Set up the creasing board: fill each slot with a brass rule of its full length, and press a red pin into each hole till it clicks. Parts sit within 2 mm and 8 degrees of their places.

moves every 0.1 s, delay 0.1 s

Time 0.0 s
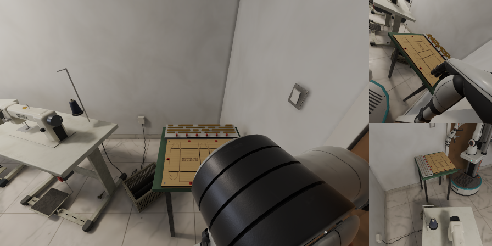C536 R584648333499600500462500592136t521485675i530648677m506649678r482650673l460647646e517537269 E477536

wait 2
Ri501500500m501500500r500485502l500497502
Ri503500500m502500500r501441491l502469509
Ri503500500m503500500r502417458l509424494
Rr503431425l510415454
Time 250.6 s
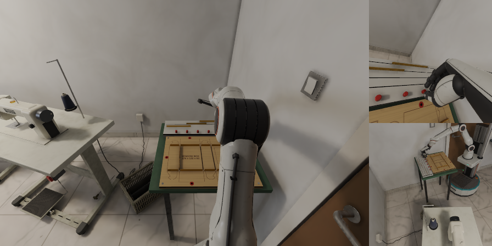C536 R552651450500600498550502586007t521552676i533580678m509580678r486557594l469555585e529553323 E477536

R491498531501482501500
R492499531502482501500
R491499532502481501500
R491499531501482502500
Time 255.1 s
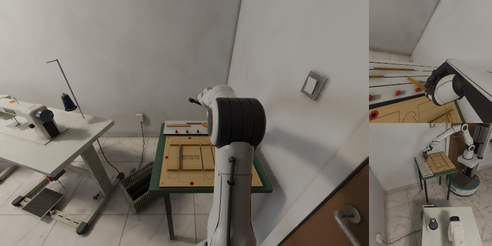C536 R541649441500600499563501578000t522558675i533577677m508576676r486561579l469560572e524549317 E477536

R497499467499518499500
R496499466498518499500
R496500466498519499500
R497500466498519499500
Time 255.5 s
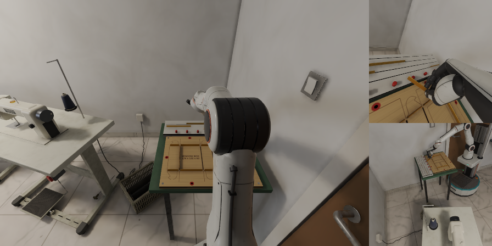C536 R540649427500600499582501557000t522558675i533577677m508576676r486561579l469560572e521545309 E477536

R497500467498518499500
R497499467498518500500
R496500467498518500500
R496500467498519499500
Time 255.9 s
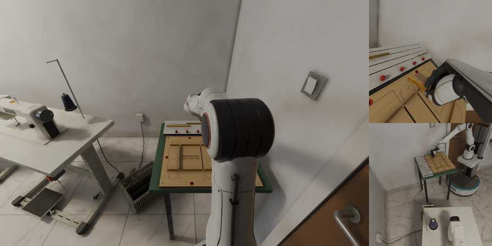C536 R538649413500600498595500532000t522558675i533577677m508576676r486561579l469560572e520543304 E477536

R497500469498518499500
R497500470498516500500
R498502476499513500500
R498505484499509500500
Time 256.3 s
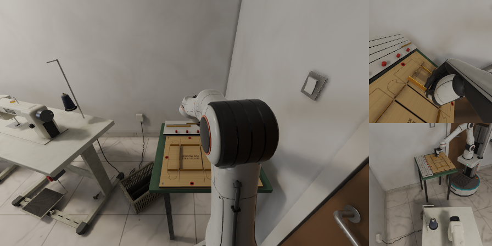C536 R537649400501600498600499507000t522558675i533577677m508576676r486561579l469560572e519542300 E477536

R499510492498504500500
R500513497
R500512499
R501508499
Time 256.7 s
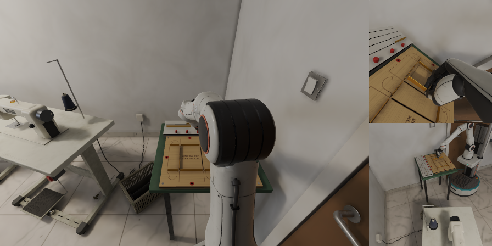C536 R537655397501600497600499501000t522558675i533577677m508576676r486561579l469560572e518542302 E477536

R501505499
hold
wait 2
R500500500
R500503500500498500500
